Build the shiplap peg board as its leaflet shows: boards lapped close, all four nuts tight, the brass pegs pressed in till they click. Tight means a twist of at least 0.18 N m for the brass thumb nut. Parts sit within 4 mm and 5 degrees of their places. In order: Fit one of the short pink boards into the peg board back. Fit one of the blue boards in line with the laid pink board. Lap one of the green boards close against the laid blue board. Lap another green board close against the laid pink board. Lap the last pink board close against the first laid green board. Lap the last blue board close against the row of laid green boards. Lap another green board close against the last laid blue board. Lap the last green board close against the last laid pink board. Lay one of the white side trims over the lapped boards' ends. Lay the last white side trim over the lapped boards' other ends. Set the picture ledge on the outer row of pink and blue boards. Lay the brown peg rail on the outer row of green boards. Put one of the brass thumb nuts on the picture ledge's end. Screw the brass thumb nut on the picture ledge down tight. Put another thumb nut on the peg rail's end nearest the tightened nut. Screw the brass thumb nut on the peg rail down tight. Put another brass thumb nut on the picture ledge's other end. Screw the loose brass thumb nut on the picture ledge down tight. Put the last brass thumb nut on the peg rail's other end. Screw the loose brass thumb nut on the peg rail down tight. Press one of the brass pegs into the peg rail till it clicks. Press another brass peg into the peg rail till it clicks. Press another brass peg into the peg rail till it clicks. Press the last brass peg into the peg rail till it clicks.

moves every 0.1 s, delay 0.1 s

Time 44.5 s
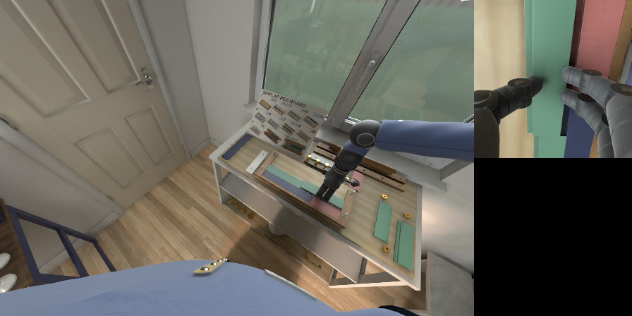C550 R607672344503600497440500420022t500476677i515520679m485520679e684543289

R500504499503500503500
Rt500508497i500494497m500494497
Rt500501498i500502498m500502498
Rt500496499i500507499m500507499
Rt500495500i500508500m500508500
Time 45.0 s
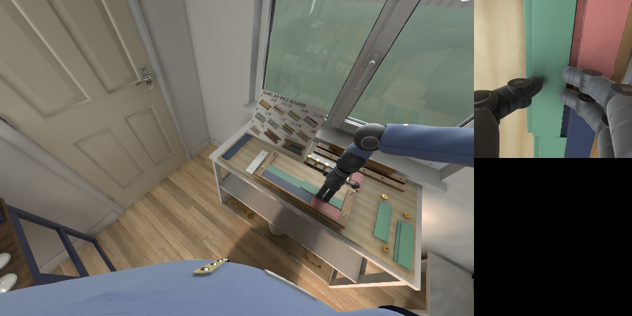C550 R607674344500600500440500420023t500475677i515521678m485520678e685545285

R499499499
Ri500503500m500503500
hold
R500499500499500501500
R502500503494500504500e500497501
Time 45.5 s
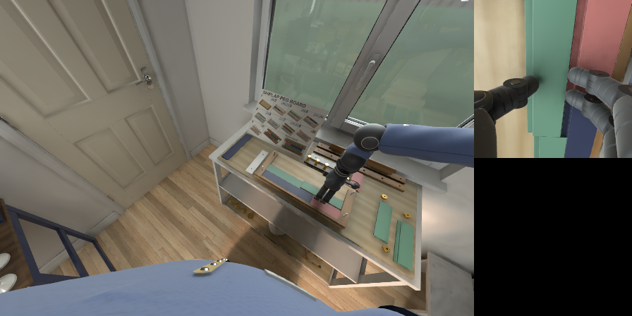C550 R607674344500600500440500420034t500471677i515528678m485528678e686545285

R504500506489500508500
R502499504488500508500
R498498498491500507500i500499500
R495499493495500504500
R494500491
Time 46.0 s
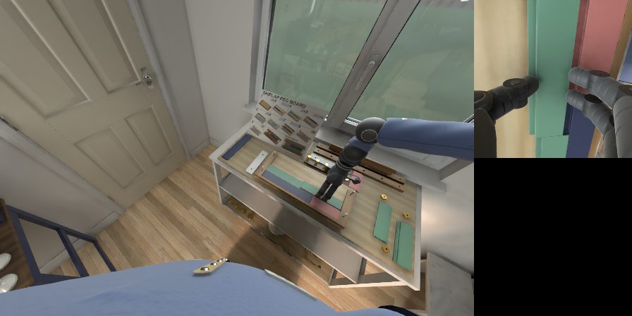C550 R608674345489598486441482421035t500470677i515528678m485528678e685545286

R493501491
R494501493t500503499
hold
Rt500504499
hold
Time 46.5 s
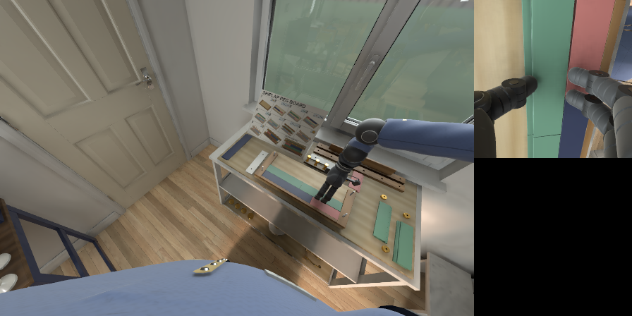C550 R606674343488598485441481422036t500469676i515527678m485528678e685545286

Rt500504500
R498500498
R500496501501500499500
R503493503503501498500t500504500i500498500m500498500
R508491506503505498500t500503499m500497499
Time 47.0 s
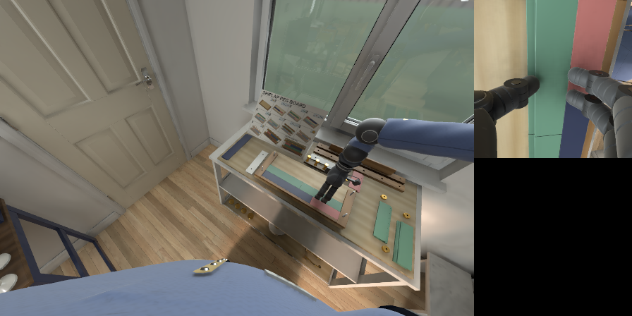C550 R607673344489598486441482422033t500473676i515527678m485528678e685545286

R515493507502511498500t500505498i500495499m500494499
R526495511501520498500t500499500i500499500m500499500
R535498515501527498500
R540498517502531497500e509503477
R540498518502532497500e508500480
